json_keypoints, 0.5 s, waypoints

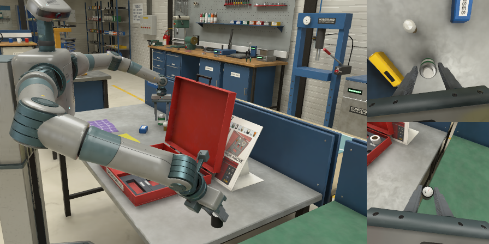R 616 -606 973, 50 42 -75, 65 -76 0, 35. L 578 679 863, 0 0 -100, -99 12 0, 62. Base. Camera 377 -1386 1513, 16 94 -31, 99 -16 2
{"right": {"points": [555.7, -657.2, 1064.0, 598.0, -585.3, 973.4, 633.6, -627.3, 973.5]}, "left": {"points": [577.7, 678.5, 983.0, 537.1, 683.7, 862.9, 618.4, 673.6, 863.0]}, "base": [0.0, 0.0, 0.000]}

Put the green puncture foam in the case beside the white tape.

{"right": {"points": [555.7, -657.4, 1063.9, 599.3, -586.9, 973.4, 632.4, -625.9, 973.4]}, "left": {"points": [577.6, 678.6, 982.0, 541.0, 683.5, 862.0, 614.3, 674.4, 862.0]}, "base": [0.1, 0.0, 0.000]}
